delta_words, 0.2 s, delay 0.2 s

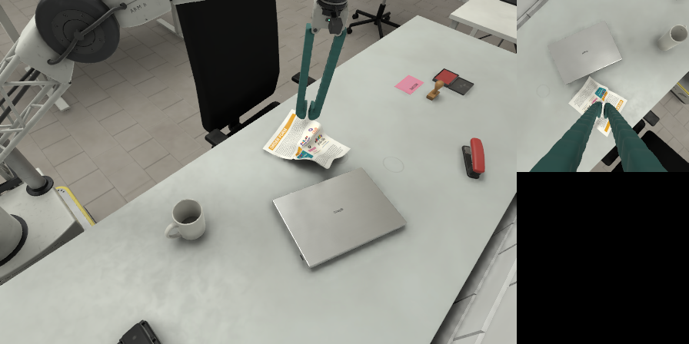R 173 602 703, 0 100 1, -99 0 12, 6. Camera 1535, 3 79 61, 100 -4 0

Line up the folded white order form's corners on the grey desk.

R right 10 down 15 away 13 tipnear 1 cw 7 open 36
